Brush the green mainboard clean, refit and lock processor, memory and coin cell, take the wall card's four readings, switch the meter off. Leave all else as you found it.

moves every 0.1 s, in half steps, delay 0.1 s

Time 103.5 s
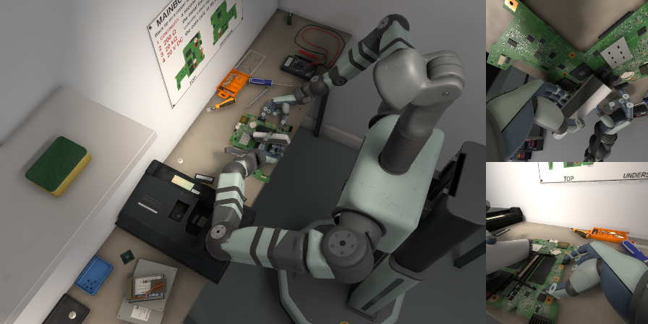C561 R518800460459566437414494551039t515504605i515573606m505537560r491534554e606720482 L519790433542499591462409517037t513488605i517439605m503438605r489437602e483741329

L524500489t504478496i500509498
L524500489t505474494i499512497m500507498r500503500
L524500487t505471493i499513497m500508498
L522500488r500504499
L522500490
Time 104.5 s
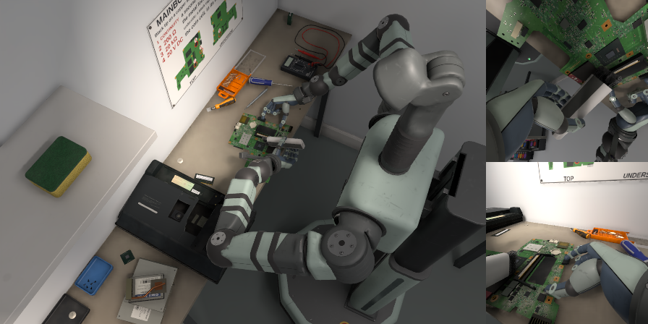C561 R518800460459566437414494551039t515504605i515573606m505537560r491534554e606720482 L531789428542499591462409517037t513488605i518439605m503438605r489438602e483744326

L513466494t504476495i499510498m500506498
L505458497i499511498
L492460502t500475494i500514497m500507498r500503500
L457474518
L418488534t498477495e496480518
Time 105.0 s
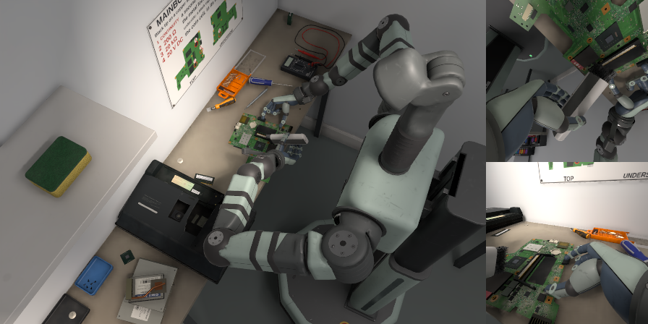C561 R518800460459566437414494551039t515504605i515573606m505537560r491534554e606720482 L532781428542500591461410518036t517486605i517437605m503438605r489438602e482740325

L400498543e501484527
L398504544t497478495i500514497
L398510544
L404514542
L439526527
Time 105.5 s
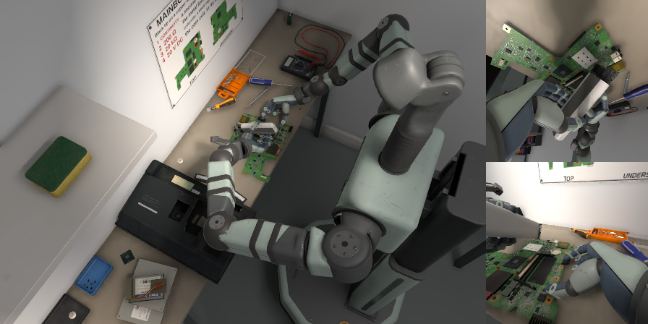C561 R518800460459566437414494551039t515504605i515573606m505537560r491534554e606720482 L506782440542500591461410518037t515487605i517437605m503438605r489438603e482735334

L477536508
L503536495t497477495m501507498r501503499
L510526491
L516516490
L520506490500498500500
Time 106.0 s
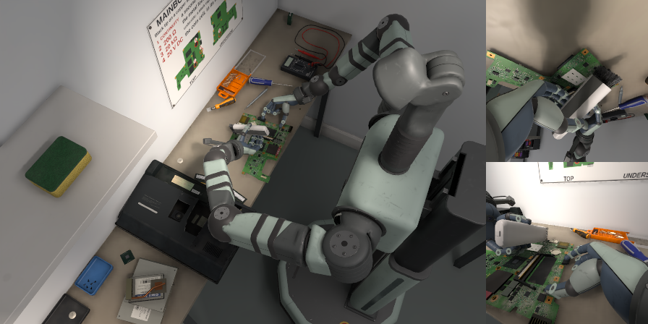C561 R518800460459566437414494551039t515504605i515573606m505537560r491534554e606720482 L502789442542499591461409517037t511487605i518439605m504438605r490437603e484737339

L522500490t502477495i500511497r500503499
L522498488
L524498487
L524496489t502474494i499512497
L524496489t502473493i499513497m500508498
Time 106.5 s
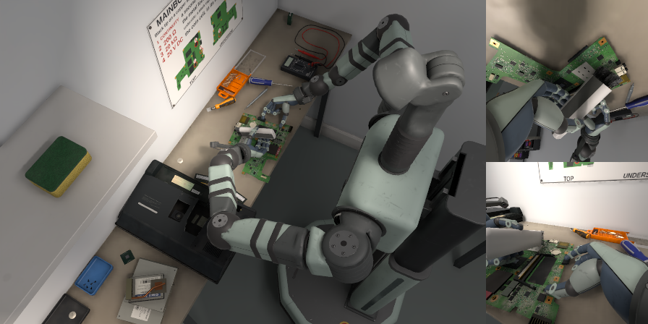C561 R518800460459566437414494551039t515504605i515573606m505537560r491534554e606720482 L508789439541499591461409517037t512488605i518439605m504438605r490437602e484738335

L522498488t503472493
L524500487
L522500490t504473493
L514500492
hold
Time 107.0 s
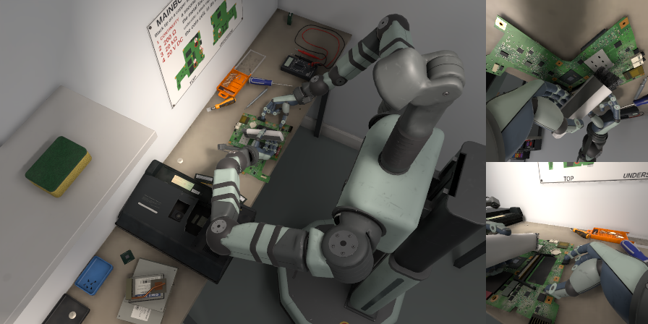C561 R518800460459566437414494551039t515504605i515573606m505537560r491534554e606720482 L513789437541499591461409517037t511487605i517439605m504438605r490436602e483740332

L499500498t504474494i500512497
hold
L501500498t505475495
L509500495
L518500491t505476495i499511498m500507498r500503500
L524502487t504476495
L524504487
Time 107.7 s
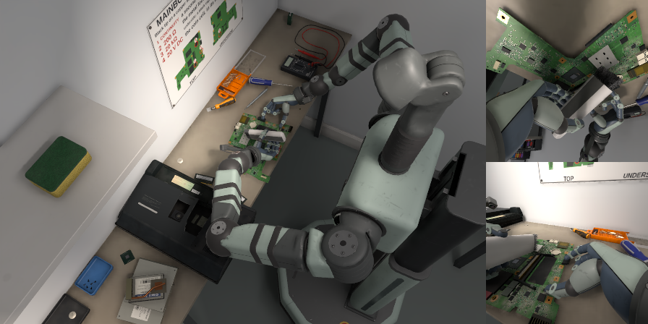C561 R518800460459566437414494551039t515504605i515573606m505537560r491534554e606720482 L515789436541499591461409517037t512488605i518439605m504438605r490437602e483740331

L524502489t504476495
L522500490
L522500488
L522500488
L524500487
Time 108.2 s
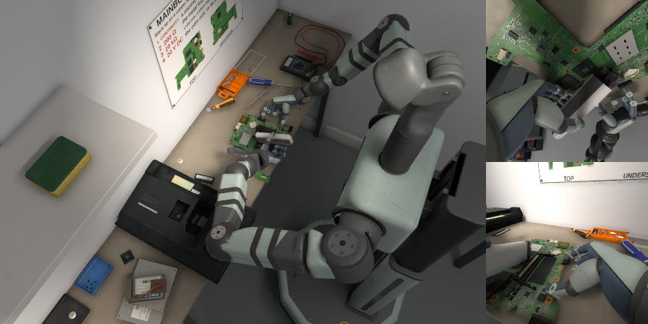C561 R518800460459566437414494551039t515504605i515573606m505537560r491534554e606720482 L521789433541499591461409517037t512488605i517439605m504438605r490437603e483742329

L524500489
L524500489
L524500487
L522500488e504514493
L522498488
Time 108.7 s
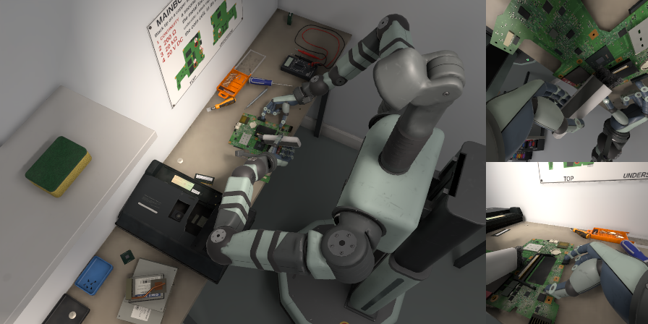C561 R518800460459566437414494551039t515504605i515573606m505537560r491534554e606720482 L527789430541499591461409517037t512488605i517439605m504438605r490437603e483743327

L524498489
L524498489
L524500489
L522500488t505477495i500510498
L522500488
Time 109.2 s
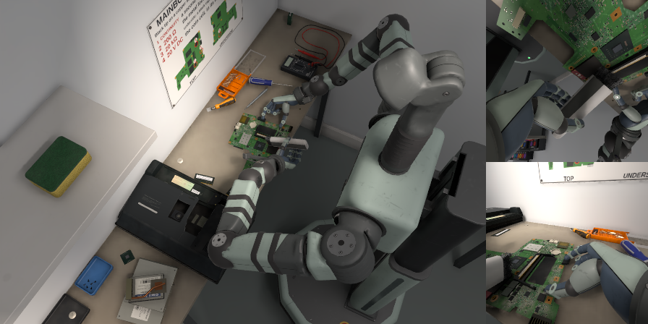C561 R518800460459566437414494551039t515504605i515573606m505537560r491534554e606720482 L533789428541499591461409517037t512488605i517439605m504438605r490437603e484745325

L524500489
L524500489
L524500489
L522502488
L522500488
